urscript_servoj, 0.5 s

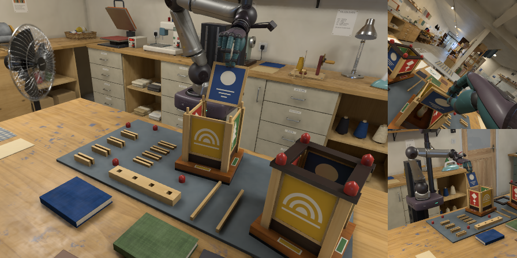R joints 43 21 119 110 -84 72 91, 400 295 323, 45 5 -89, 89 11 45, 0, tips 14 40 124, 23 52 125, 6 54 125, -10 43 56, -22 42 51. Torso joints 615. Base. Camera 1188 608 493, -79 -44 -44, -50 86 5
servoj([0.7483, 0.3730, 2.0846, 1.9112, -1.4638, 1.2629, 1.5796])
rq_move(255)
set_thumb([0.014, 0.040, 0.124])
set_index([0.023, 0.052, 0.125])
set_middle([0.006, 0.054, 0.125])
set_ring([-0.010, 0.043, 0.056])
set_little([-0.022, 0.042, 0.051])
set_torso([0.615])
set_base([0.000, 0.000, 0.0000])

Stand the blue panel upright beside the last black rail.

servoj([0.6017, 0.3909, 1.8639, 1.7019, -1.2341, 1.2702, 1.3628])
rq_move(254)
set_thumb([0.022, 0.087, 0.092])
set_index([0.016, 0.025, 0.109])
set_middle([0.004, 0.029, 0.108])
set_little([-0.021, 0.042, 0.051])
